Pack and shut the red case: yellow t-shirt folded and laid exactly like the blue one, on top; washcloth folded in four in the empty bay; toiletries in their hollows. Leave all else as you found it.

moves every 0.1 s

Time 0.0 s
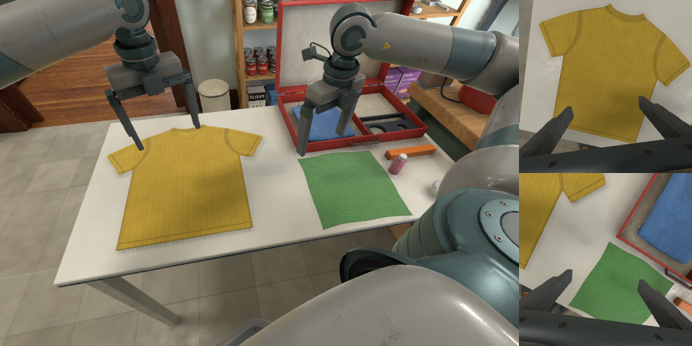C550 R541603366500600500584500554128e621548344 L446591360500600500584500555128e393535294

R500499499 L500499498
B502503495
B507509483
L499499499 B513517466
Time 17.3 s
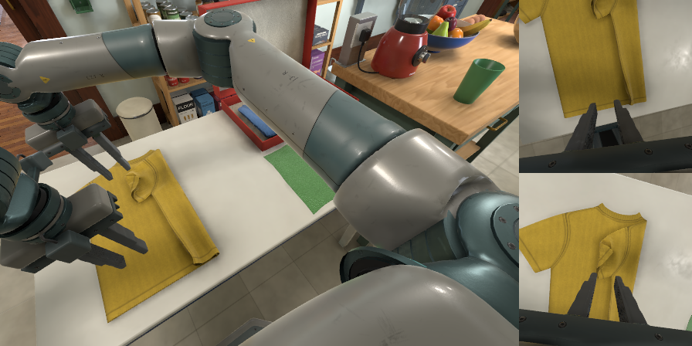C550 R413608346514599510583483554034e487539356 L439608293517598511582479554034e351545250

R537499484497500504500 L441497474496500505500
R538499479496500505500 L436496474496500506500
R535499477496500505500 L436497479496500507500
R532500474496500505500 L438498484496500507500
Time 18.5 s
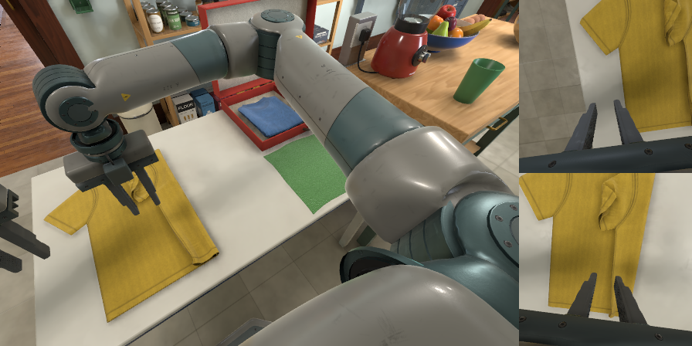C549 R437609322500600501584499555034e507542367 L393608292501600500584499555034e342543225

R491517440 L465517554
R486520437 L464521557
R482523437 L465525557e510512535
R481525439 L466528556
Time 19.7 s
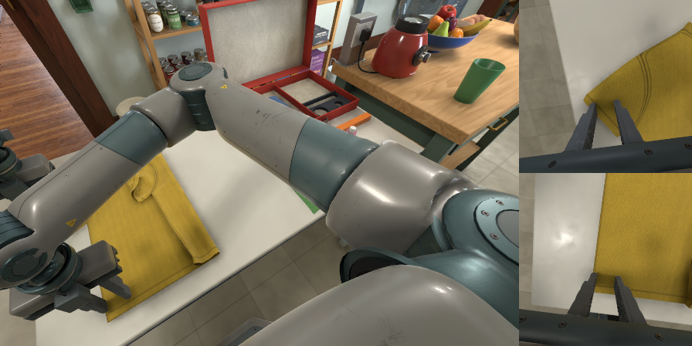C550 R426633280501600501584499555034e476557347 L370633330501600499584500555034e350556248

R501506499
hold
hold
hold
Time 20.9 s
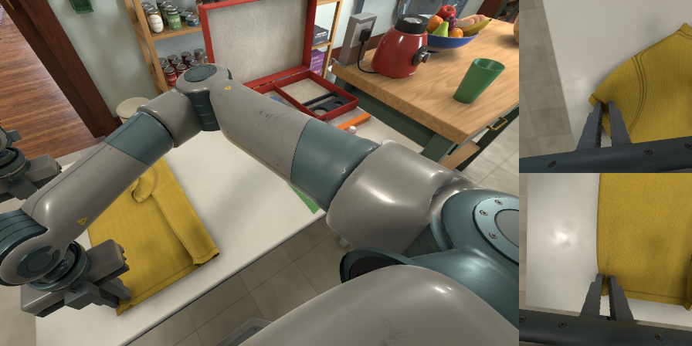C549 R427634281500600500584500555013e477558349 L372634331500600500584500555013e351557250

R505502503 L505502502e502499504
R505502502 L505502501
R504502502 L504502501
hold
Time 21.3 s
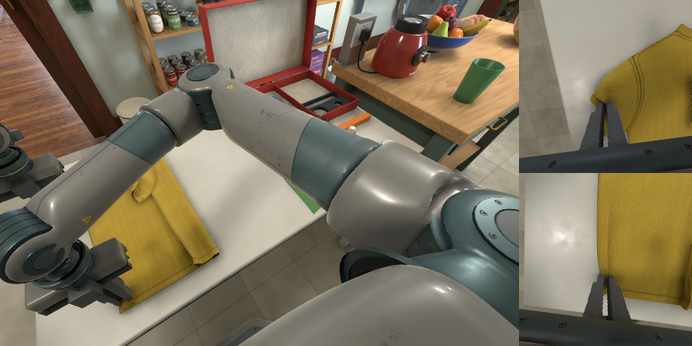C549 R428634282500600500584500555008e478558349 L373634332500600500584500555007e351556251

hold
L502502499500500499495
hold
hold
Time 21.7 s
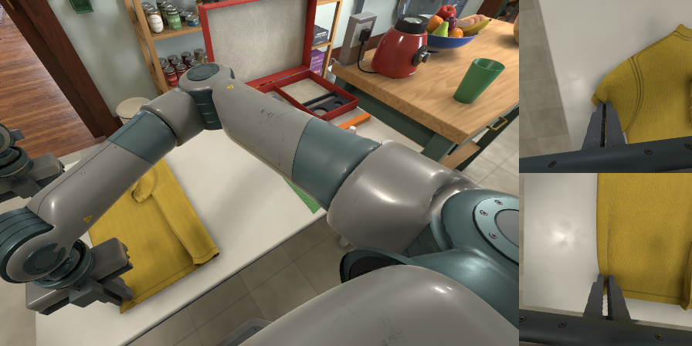C549 R428634282500600500584500555008e478558349 L373634332500600500584500555004e351556251

hold
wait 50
R502497501 L503491500
R502493501 L504480501
R503489501499500502495 L506471503499500502500
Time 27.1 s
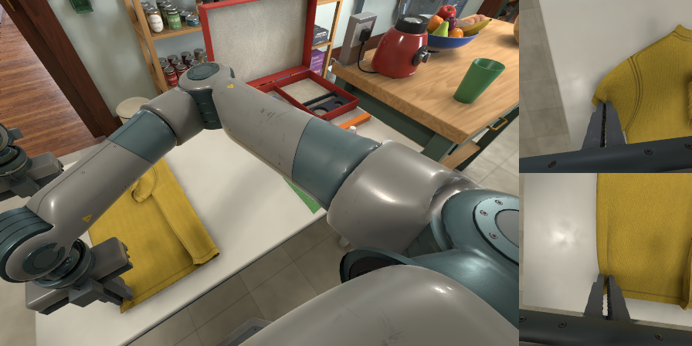C549 R429634282501600500584499555007e478557349 L374632332501600500584500555004e351556250

R504488501498500504500 L509468504498500504500
R505488501496500506500 L513469506496500506500
R505490502495500508500 L515471509495500508500
R506491503494500508500 L517473511494500509500
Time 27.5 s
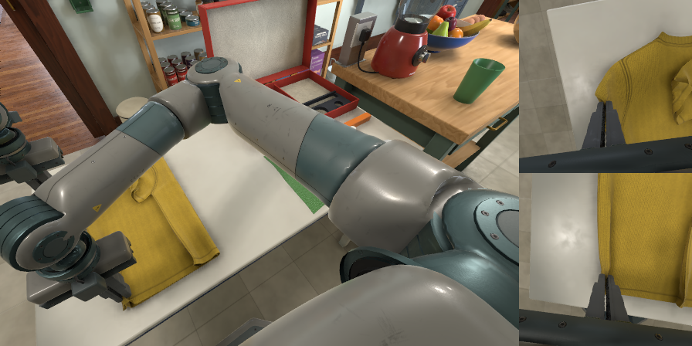C549 R430630282495600497584506555004e482556353 L377623334495600497584505555004e354550255

R507492504494500509500 L520475512494500509500
R507492504494500509500 L523477513494500509500e525482537
R508492504494500509500 L524479515494500509500e528481538
R508493504494500509500 L526482516494500509500
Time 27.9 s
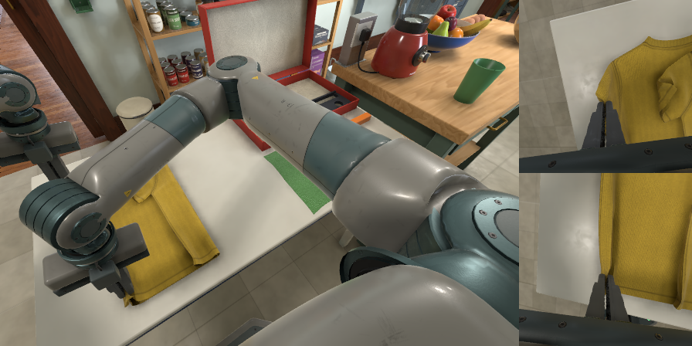C550 R431628283485598491582517554004e491558358 L383616338486599490582517554004e361544265

R509494505494500509500 L528485517494500509500
R509495505494500509500 L529489518494500510500
R510496505494500509500 L530491519494500510500
R510497505494500509500 L530494519494500510500
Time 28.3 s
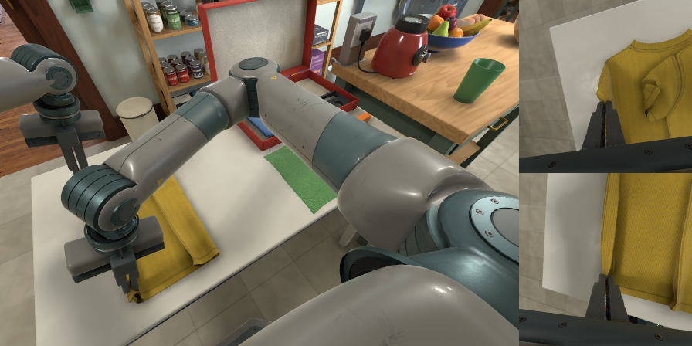C550 R434626285476596485580529552004e500561363 L391612344476596484580529552004e371540278

R509498505494500509500 L530497518494500509500e545492539
R509500504494500509500 L530501518494500509500e547490536
R509500504494500509500 L529503518495500509500e549493536
R509501504494500509500 L528507518495500509500e551496534
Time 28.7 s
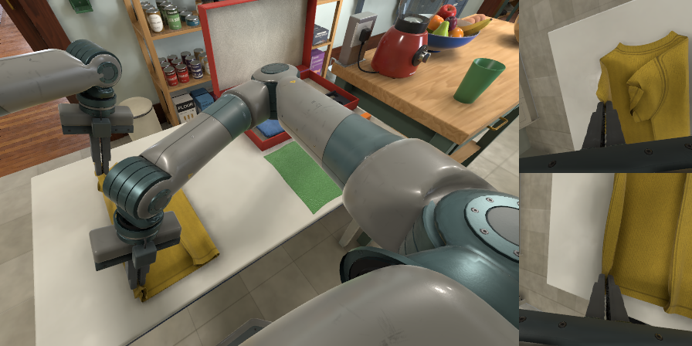C550 R436626287467592478577540550004e511566367 L400612349467591477577540550004e385538289

R508502504494500509500 L527509517495500509500e553498532
R507503504494500510500 L525512515495500509500e553506531
R507504503494500510500 L523514514495500509500e552513528
R506504503494500509500 L520517512495500509500
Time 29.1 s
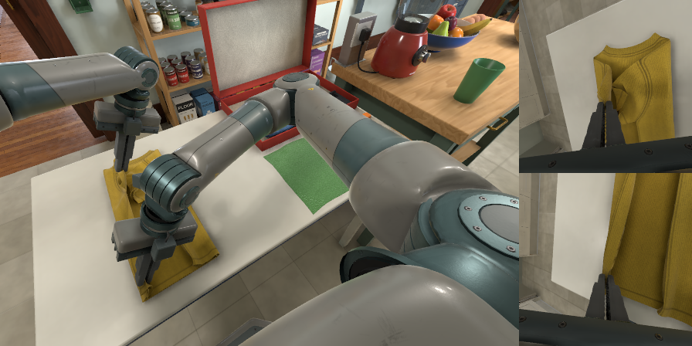C550 R439627288458586473572550547004e523573369 L408616355458586472572551548004e401538298

R505504502494500509500 L517519511495500509500
R504505502494500508500 L514521508495501508500
R503506501495500507500 L512522506496501507500
R502506500 L509523504
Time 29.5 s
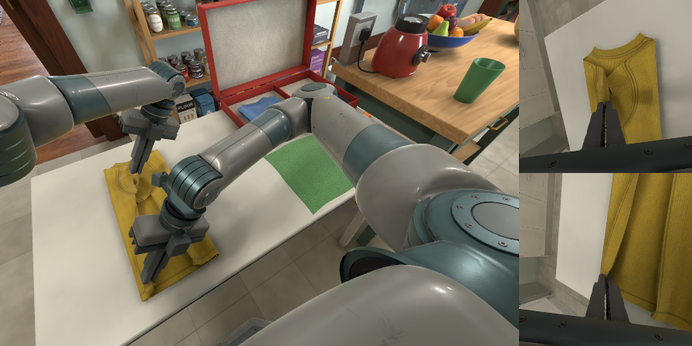C550 R440629289450580467567560544004e534579369 L413622358451580467567559544004e415545304

R501506499 L506523502
L503517501500500501500
hold
hold
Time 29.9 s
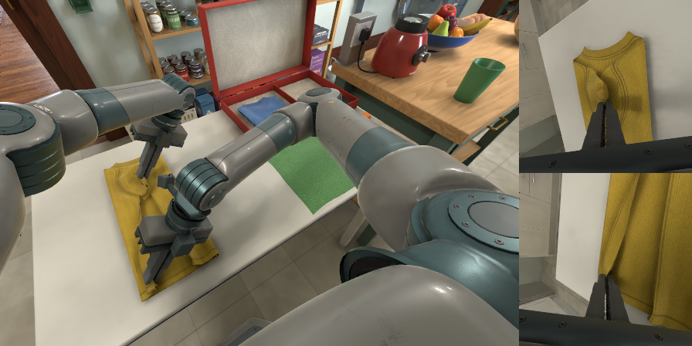C550 R440631289449579466566562543004e537581369 L415629359449579466566561543004e419551305

hold
L500499498
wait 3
R499500498 L499499498
R498500497 L498499497
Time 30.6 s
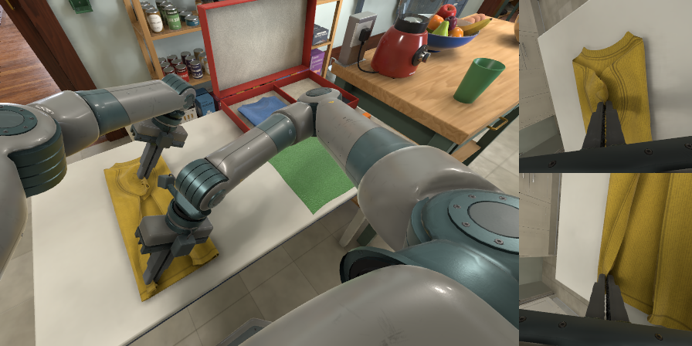C550 R440631289449579466566561543004e537581369 L415629359449579466566561544004e419551305

hold
hold
L499498498
hold
hold
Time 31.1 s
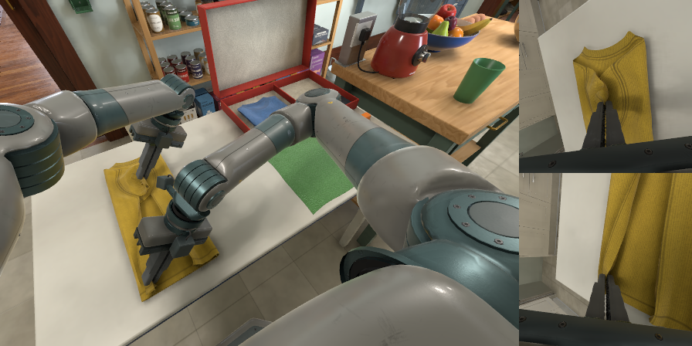C550 R440631289449579466566561543004e536581369 L414629359449579466566561544004e418551305

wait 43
R503500501 L502500500
R506499503500500500510 L504500501500500500510
R507499503500500500508 L504499501500500500508
R505497502501500499511 L504498500500500499506
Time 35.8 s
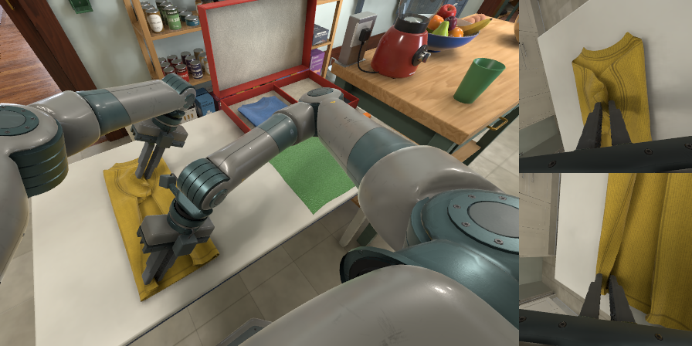C550 R441631290449579466566561543012e538581369 L415629359449579466566561543013e420551306

R504497501504500494500e487483504 L503497500504500494500
R504497502508500489500 L503497501508500489500
R506498504511500484500 L505498503511500484500
R509500505513500481500 L509499505513500481500
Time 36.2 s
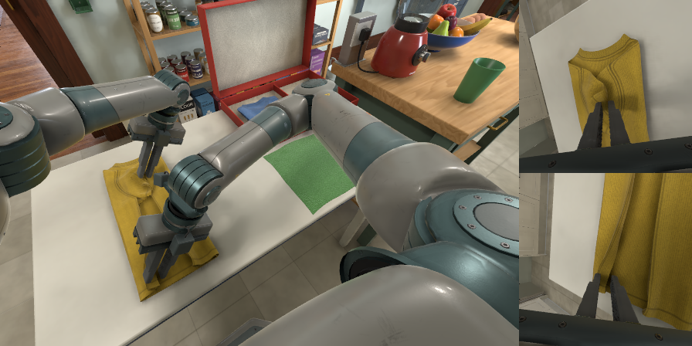C550 R442630291454583470570555545020e531575370 L416628360454584470570555546012e413549303

R513502508514500479500 L513501507514500479500e459492484
R516503510514500479500 L516502509514500479500e461496483
R517501511513500481500 L517501510513500481500e468499485
R518500511512499483500 L519499511511500483500
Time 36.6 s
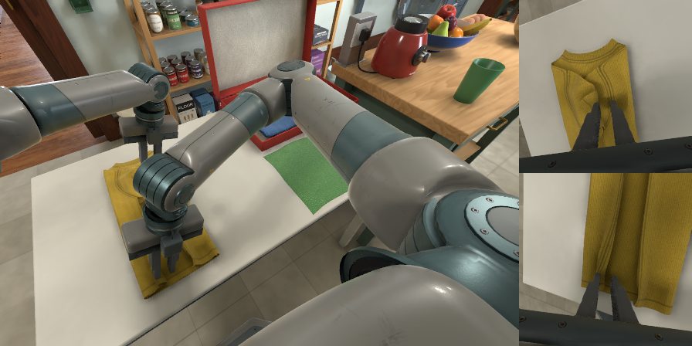C550 R447631294476596484580529552020e518564369 L421629363476596485580529553020e400546299

R519497511509500487500 L519496511508500487500
R519492511506500491506 L518491511506500490506
R516480509505500492500 L516479509505500492500
R513466507505500492508 L512467505505500492508
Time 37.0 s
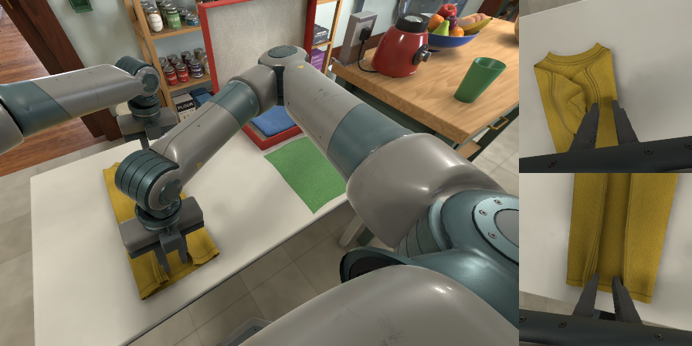C550 R453628298488599492583514554026e513557369 L427626367488599492583514554026e397546297

R507452503507500490500 L503453493506500491500
R506446502507500489500e478445491 L493448478507500490500e457474471
R516451510506500491500 L486455461506500492500e447474461
R528463519 L482467451
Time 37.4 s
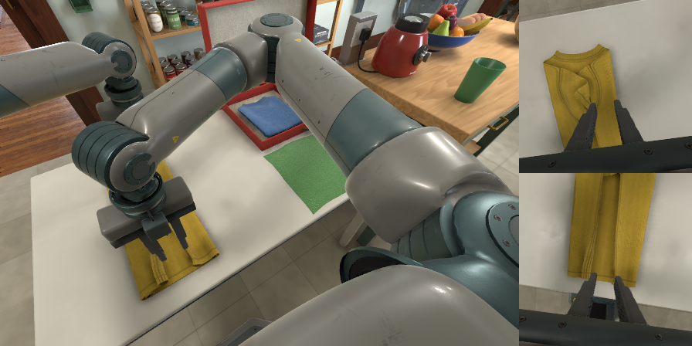C550 R456614300498600499584502555034e508542367 L426612363498600499584502555034e386538289

R528478519 L486482459
R520489513
L498497489499500499500
hold
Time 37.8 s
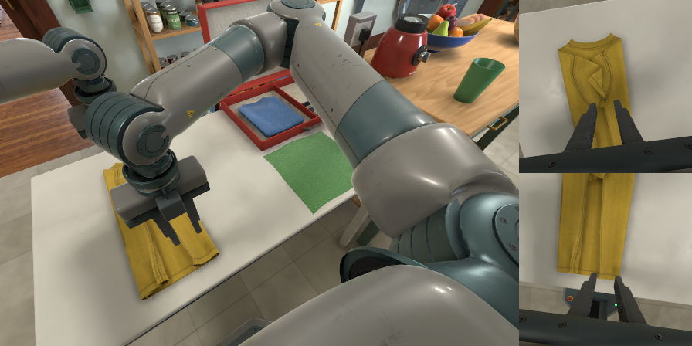C550 R463608305500600500584500555034e516537369 L422608353500600501584500555034e376535281

hold
R500499499
R501499499500501500500 L498499496500501500500
R505501502499507501500 L488500481501507500500
